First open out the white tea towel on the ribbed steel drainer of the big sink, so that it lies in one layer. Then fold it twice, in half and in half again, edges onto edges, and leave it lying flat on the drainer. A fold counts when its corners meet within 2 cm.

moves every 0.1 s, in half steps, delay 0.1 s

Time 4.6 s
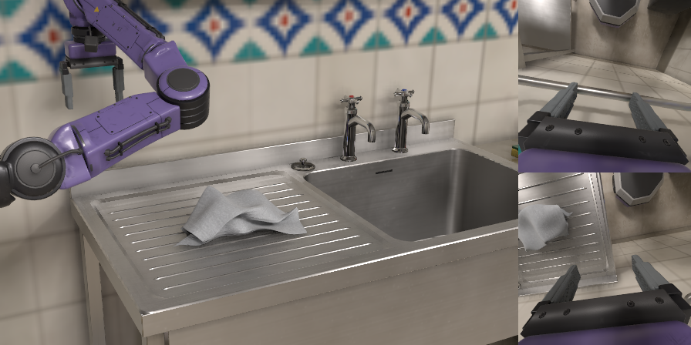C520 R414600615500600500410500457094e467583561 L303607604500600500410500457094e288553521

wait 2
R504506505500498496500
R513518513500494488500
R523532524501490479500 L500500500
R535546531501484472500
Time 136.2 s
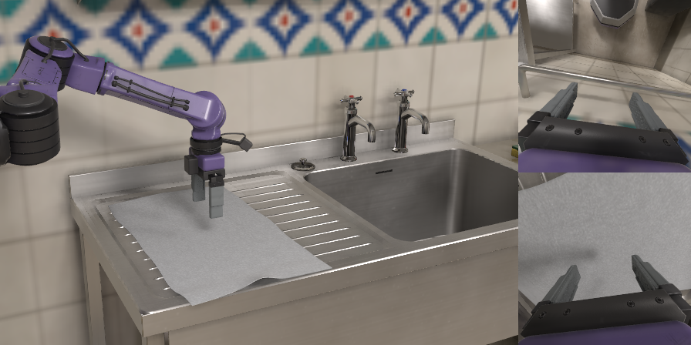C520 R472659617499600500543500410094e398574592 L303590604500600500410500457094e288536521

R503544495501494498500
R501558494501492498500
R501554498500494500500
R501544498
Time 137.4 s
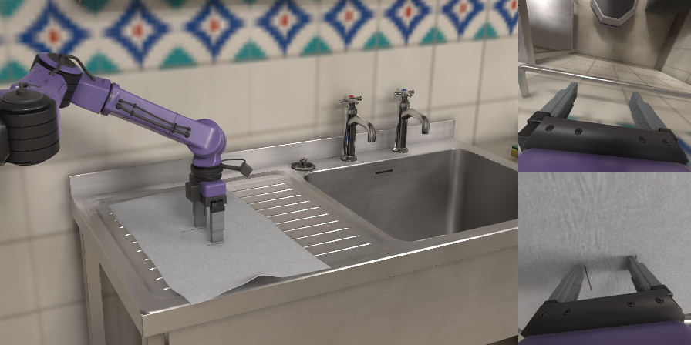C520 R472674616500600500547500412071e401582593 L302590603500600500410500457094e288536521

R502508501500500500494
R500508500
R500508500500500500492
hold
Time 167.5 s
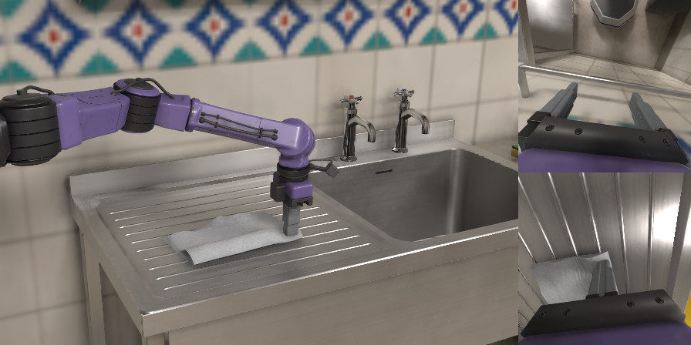C520 R517671608498600505544505410000e440593587 L303590604500600500410500457094e288537521

hold
hold
hold
hold
R499476502
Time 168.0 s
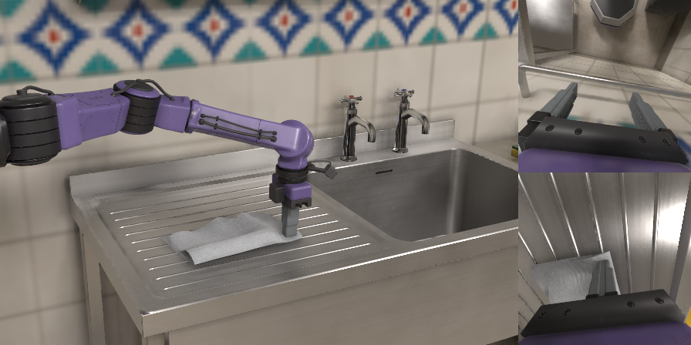C520 R517672609498600505544505410000e440594587 L303590604500600500410500457094e288537521

R494456506500498500510
R485446517495490497507
R473452525491478492500
R464462536486468489506
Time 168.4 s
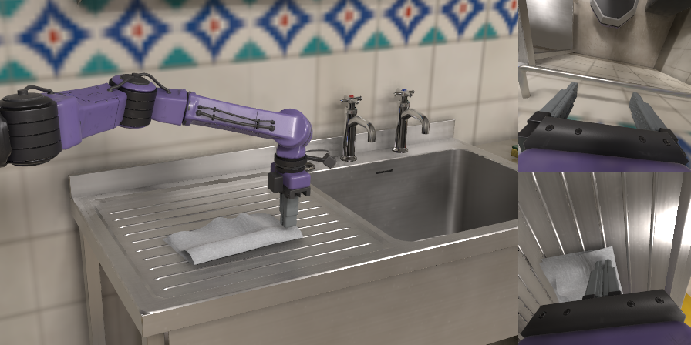C520 R515664611500600502548502413004e436590588 L303590603500600500410500457094e288537521

R458470542484462488512
R455476547482460487500
R454478544482458487505
R454482544482460487500
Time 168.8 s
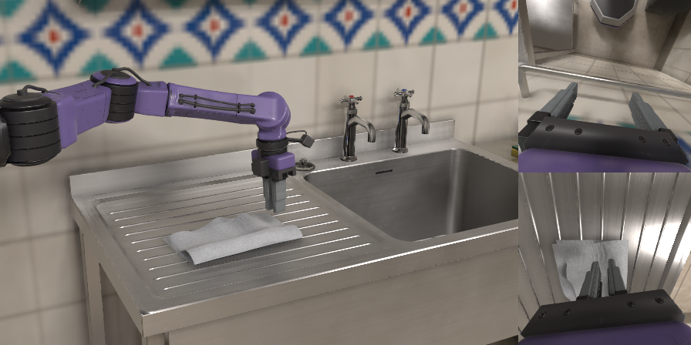C520 R508660618507600494565491424021e429590591 L303590604500600500410500457094e288537521

R452486543483460485500
R448492546485462482500
R446498546486464477504
R446504546488464474500
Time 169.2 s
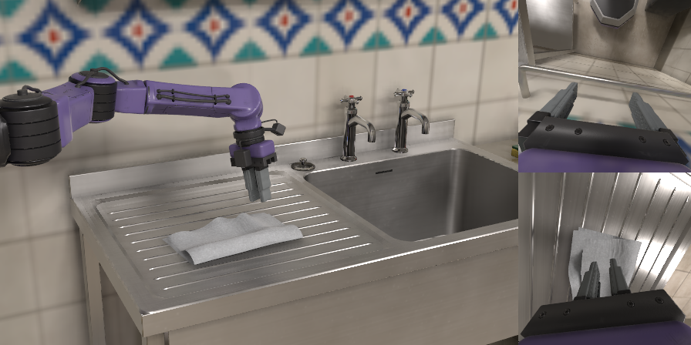C520 R499658627521597487580476446025e415591593 L303590604500600500410500457094e288537521

R444508545486466473500
R444510545488464474500
R444510545487466475503
R449510541488468478500
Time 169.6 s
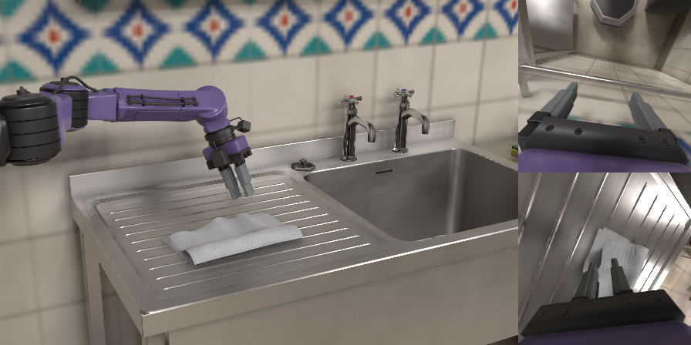C520 R489659635539591487585459466028e401596593 L303590604500600500410500457094e288537521

R456508537490474482500
R472506523494482487500
hold
hold
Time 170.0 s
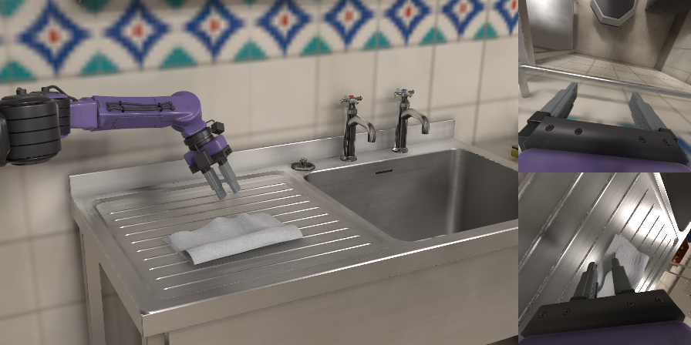C520 R483660640549586488584450479028e395600591 L303590604500600500410500457094e288537521

hold
hold
R508504495497504486500
R514510492492506471500
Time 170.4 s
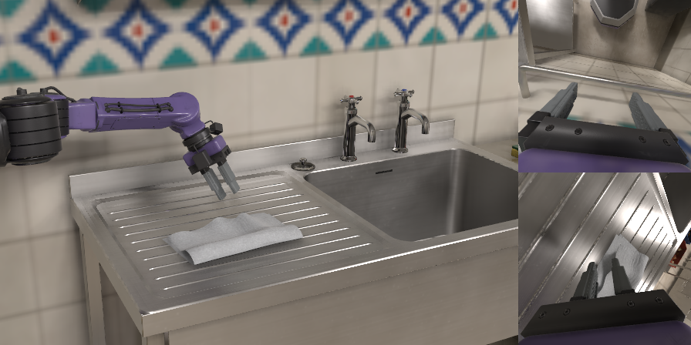C520 R484660640550586487583448479028e395600591 L303590604500600500410500457094e288537521

R521514489487508459500
R521514489487508457500
R521514489487508457500
R520514487487508459500
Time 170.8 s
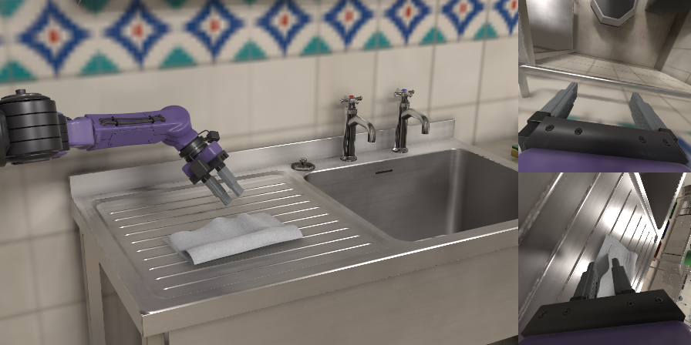C520 R487662638566572480569431479028e394609588 L303590604500600500410500457094e288537521

R524516484491506469500
R526518481494504480500
R527520479
R529520476
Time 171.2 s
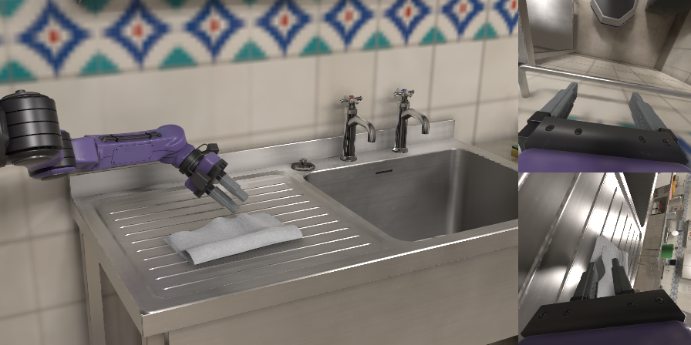C520 R491666635577557473554418482028e398618585 L303590604500600500410500457094e288537521

R529514476
R528506473
R529500476
R529500480
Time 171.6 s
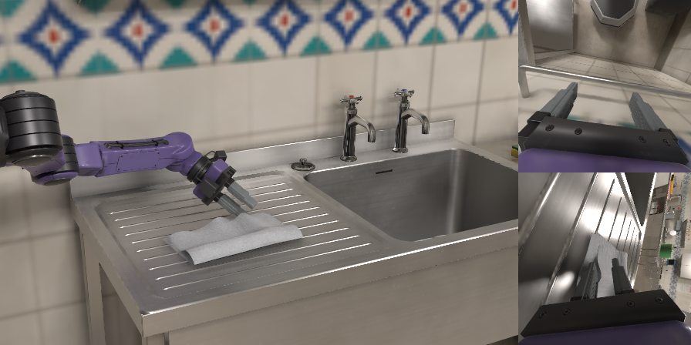C520 R496668631577557473554418482028e399620584 L303590604500600500410500457094e288537521

R530500490
R531500500
R531498507
R531498507
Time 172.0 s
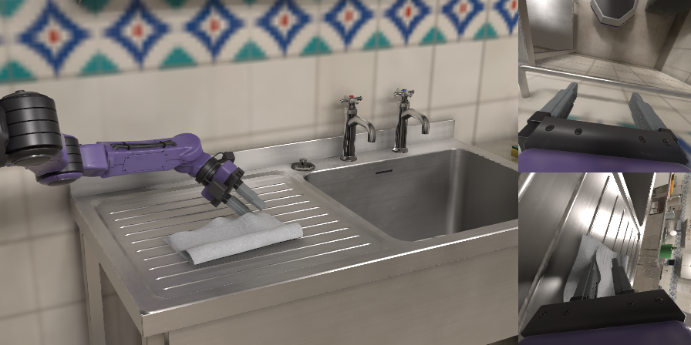C520 R502668630577557473554418482028e403620585 L303590604500600500410500457094e288537521

hold
hold
hold
R500498500
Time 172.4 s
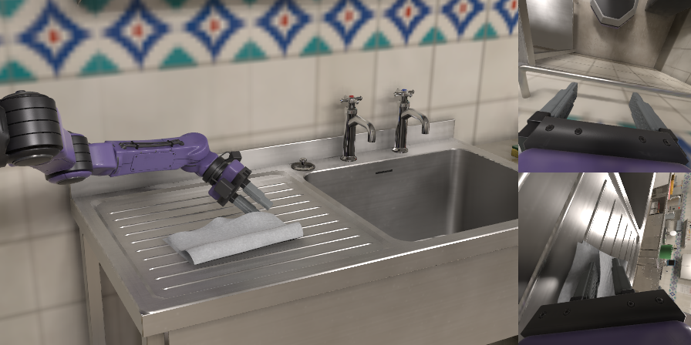C520 R504668630577557473554418482028e405620585 L303590604500600500410500457094e288537521

hold
hold
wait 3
R500504500501502498492
R498508499500502500484
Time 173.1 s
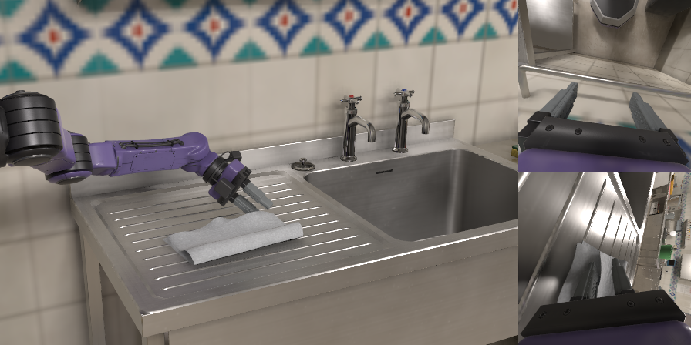C520 R504667631577557473554418482028e405619585 L303590604500600500410500457094e288537521

R498510499
R498512499500500500494
R498510499
R496510500
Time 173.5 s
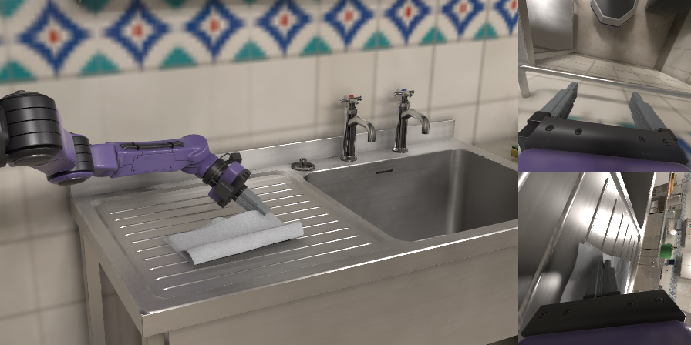C520 R504669630577557473554418481003e406620585 L303590604500600500410500457094e288537521

hold
R496504502
hold
R498498503
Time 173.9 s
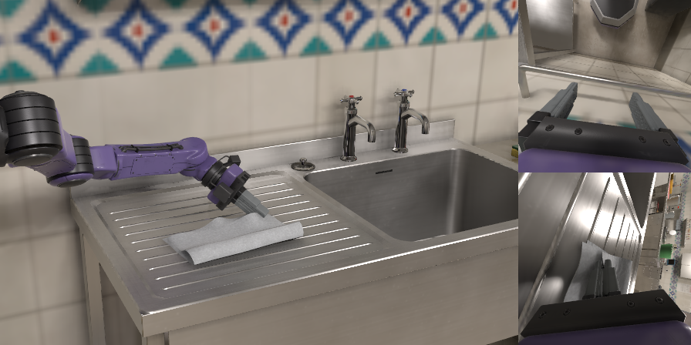C520 R504670631578557473554418481004e406621584 L303590604500600500410500457094e288537521

R496496507
R493496512
R490496517
R487498520
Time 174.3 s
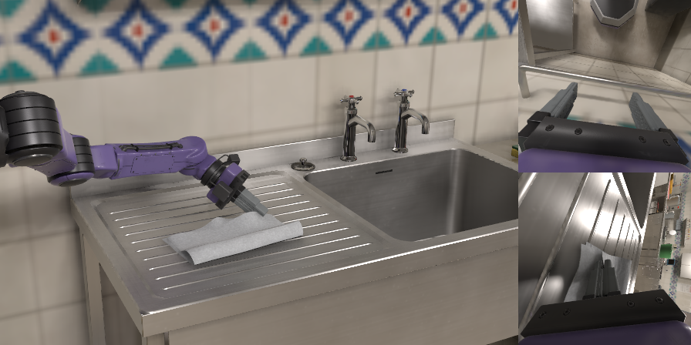C520 R503670632578557473554418481003e407620585 L303590604500600500410500457094e288537521

R487498520
R488500519
R493500515
R495500511
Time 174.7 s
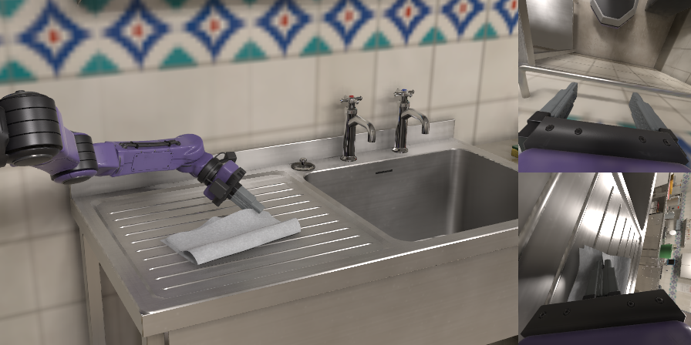C520 R501669635578557473554418481003e409619585 L303590604500600500410500457094e288537521

hold
R498500503
hold
hold
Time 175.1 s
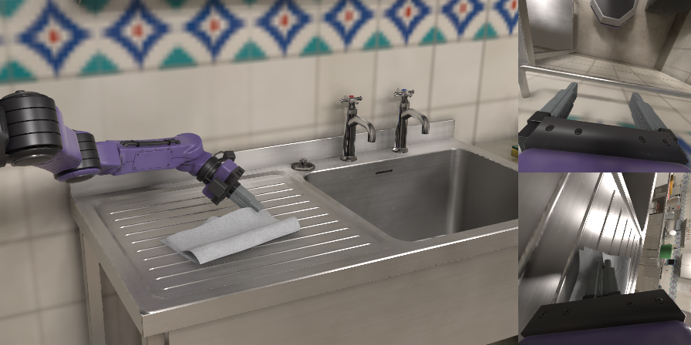C520 R500669637578557473554418481003e409619586 L303590604500600500410500457094e288537521

hold
R500480493
R501460484
R501440475502500497500
R500434469504500493495
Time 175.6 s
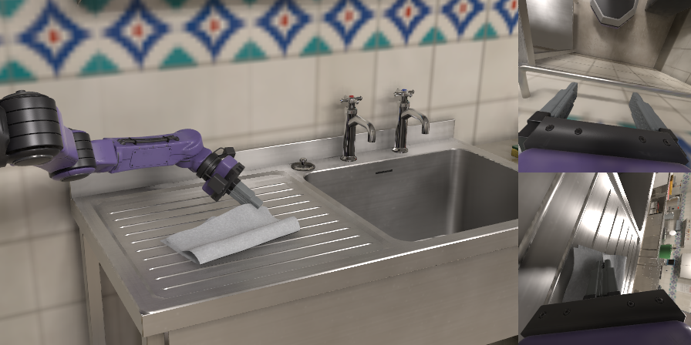C520 R500664635578557473554418481002e404618586 L303590604500600500410500457094e288537521

R499434464507500485500
R498436461507500481500
R499444460508500479500
R499450464508500479500
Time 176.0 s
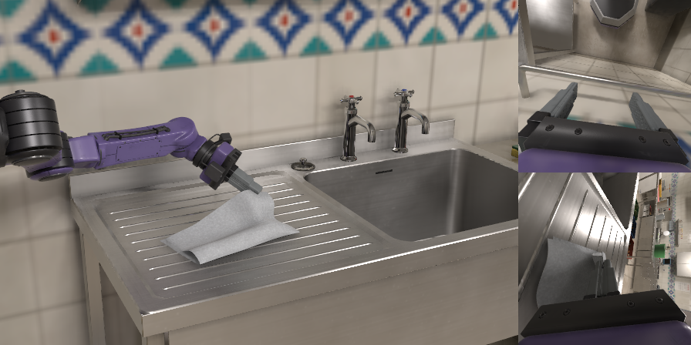C520 R500654629582552476547415478002e396618585 L303590604500600500410500457094e288537521

R499466476
hold
hold
hold
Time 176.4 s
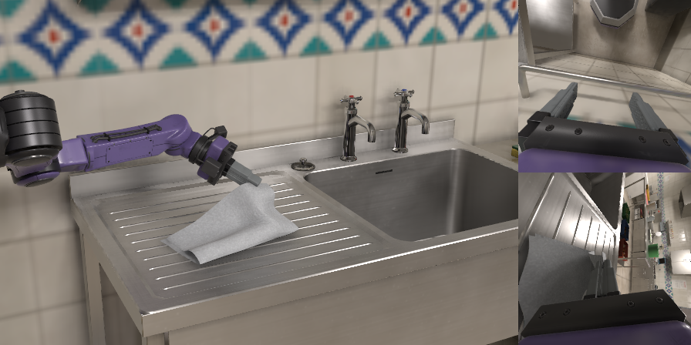C520 R500649625586546477541412475002e390620582 L303590603500600500410500457094e288537521

hold
hold
hold
hold
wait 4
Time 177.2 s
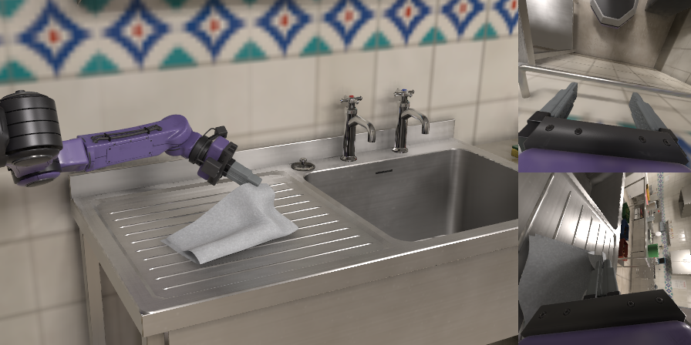C520 R500649625586546477541412475002e390620582 L303590604500600500410500457094e288537521

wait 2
R499498502
R495494511
R490488520
R486484527
R486484527
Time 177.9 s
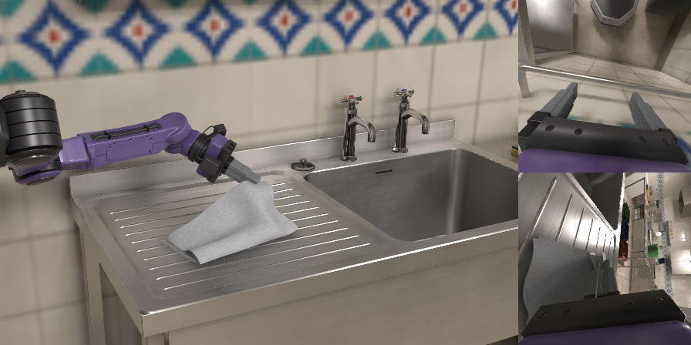C520 R499648627586546477541412475002e390619583 L303590604500600500410500457094e288537521

R488488519
hold
R498498503
hold
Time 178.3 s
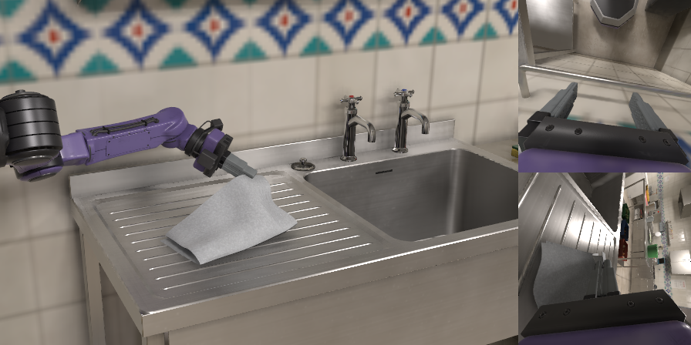C520 R497646630586546477541412475002e391617584 L303590604500600500410500457094e288537521

hold
hold
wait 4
R494512510
R488528523499500502500
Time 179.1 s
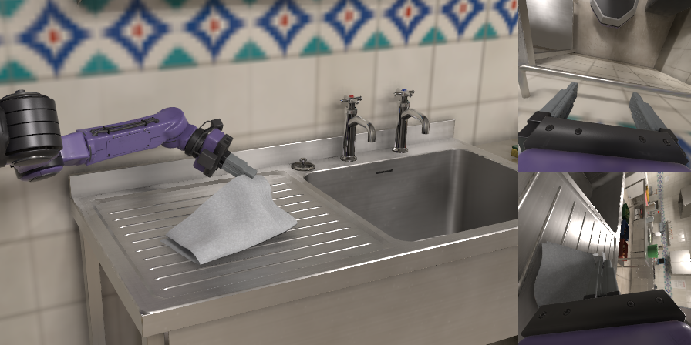C520 R497646631586546477541412475002e391618584 L303590604500600500410500457094e288537521

R486542534498500503500
R489548538498500508500
R491550534498500508500
R493550531496500510500
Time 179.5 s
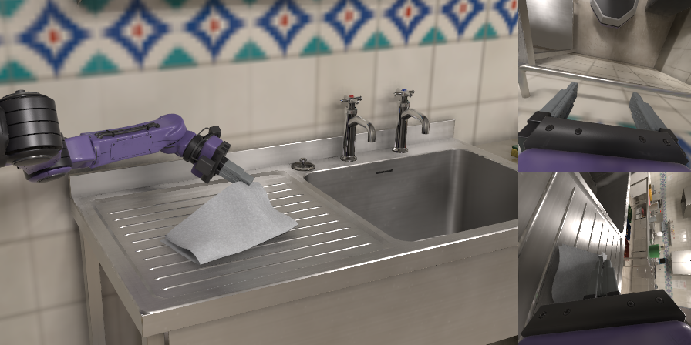C520 R495654637584549476544413477002e397618585 L303590604500600500410500457094e288537521

R494550525496500510500
R496550518496500510500
R496548514495500511500
R497546512495500511500
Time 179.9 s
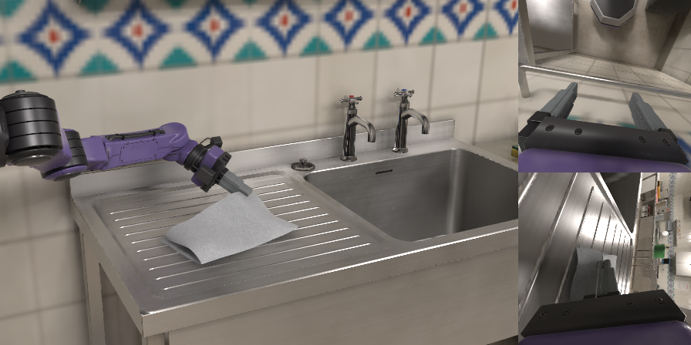C520 R494663641581552474548415479002e404618586 L303590604500600500410500457094e288537521

R496540510494500513500
R498536508495500511500
R498522503
hold
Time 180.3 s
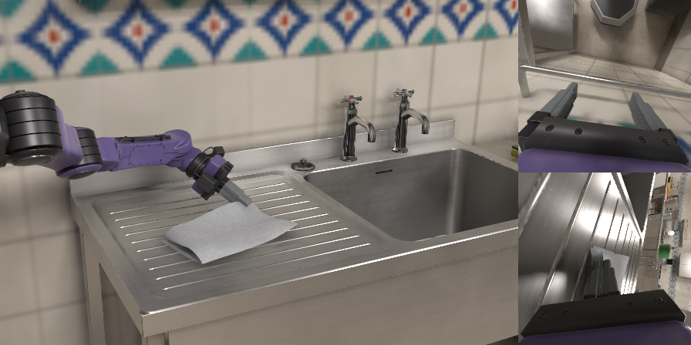C520 R494669642578556472553417481002e411617586 L303590603500600500410500457094e288537521

hold
hold
hold
hold
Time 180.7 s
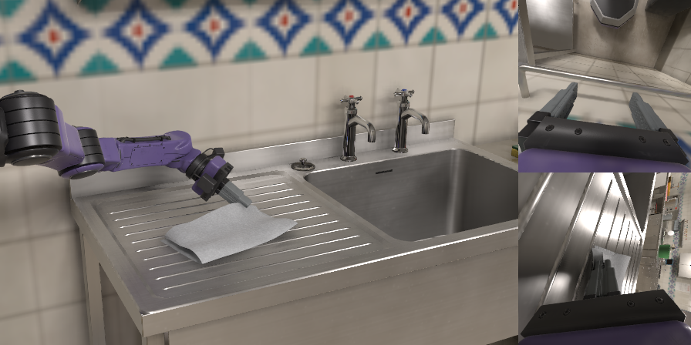C520 R494669642578556472553417481002e411617586 L303590603500600500410500457094e288537521

hold
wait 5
R502500501501500503513
R503494502501500503520
R501490510501500506500
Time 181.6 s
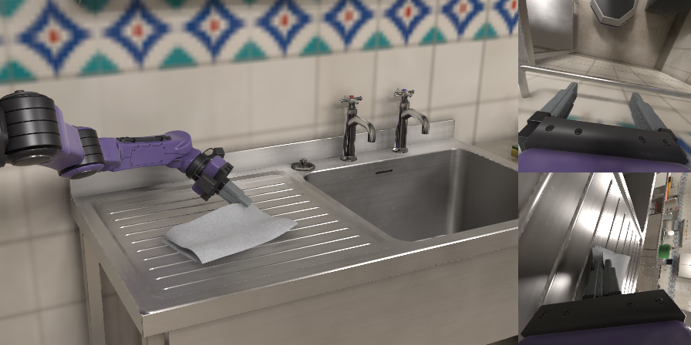C520 R494669642578556473553417481019e411617586 L303590603500600500410500457094e288537521

R493486519504500509503
R483486527505500515500
R476484532508500521509
R469478531512500531500
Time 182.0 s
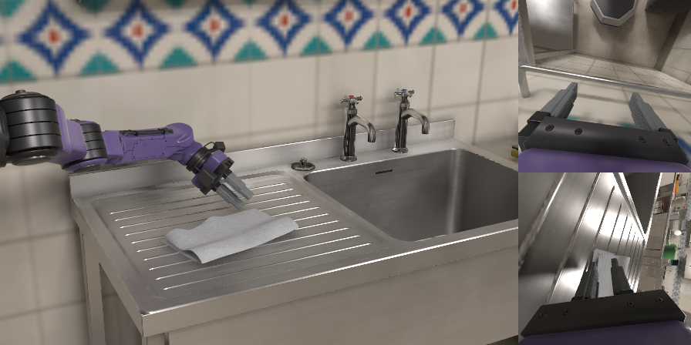C520 R492666646573563474559422479034e413613588 L303590604500600500410500457094e288537521

R467468527515500537510
R465460523514500542500
R463454517516500543518
R462446512515500544500
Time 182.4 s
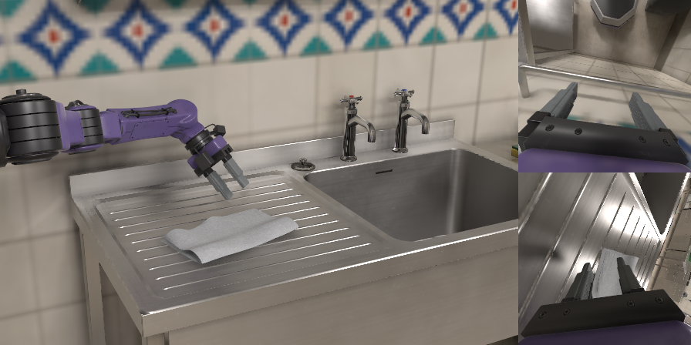C520 R487661650559578479574437474058e411606591 L303590604500600500410500457094e288537521

R463436507516500543519
R462426500514500542500
R463420496514500542513
R465426495512500538500
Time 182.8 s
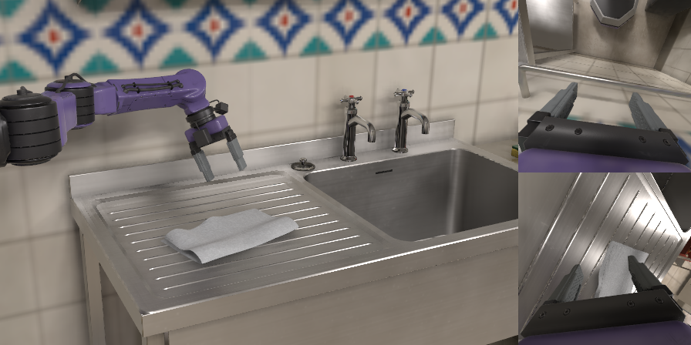C520 R480650651537592487587461470093e407594593 L303590604500600500410500457094e288537521

R472438497511500532500
R483462497506500520500
hold
hold
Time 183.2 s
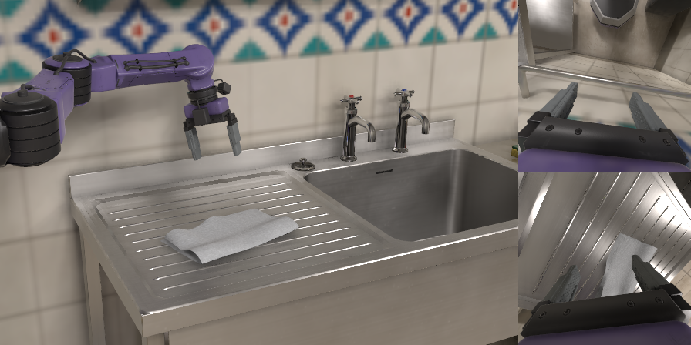C520 R476640651520598493592479468094e407582594 L303590603500600500410500457094e288537521

hold
hold
hold
hold
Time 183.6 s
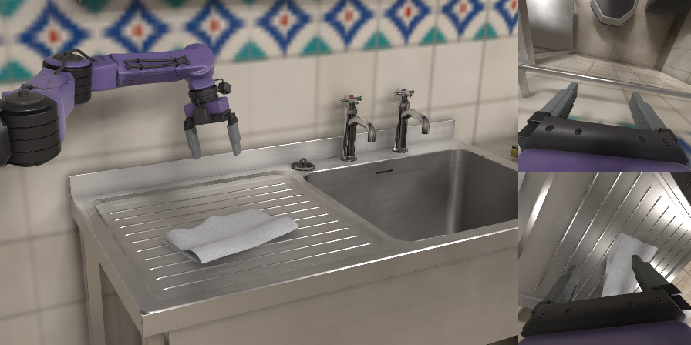C520 R476640651520598493592479468094e407582594 L303590604500600500410500457094e288537521

hold
hold
hold
hold
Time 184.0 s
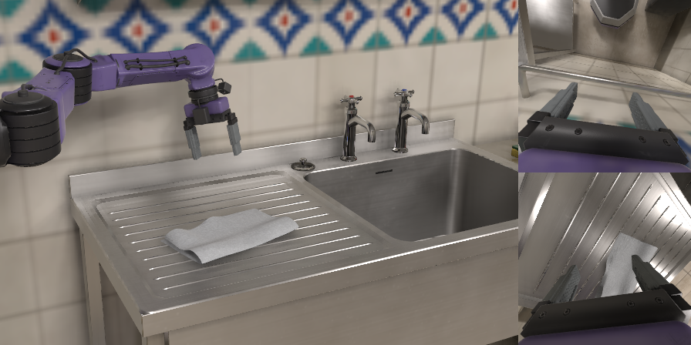C520 R476640651520598493592479468094e407582594 L303590604500600500410500457094e288537521

hold
hold
hold
hold
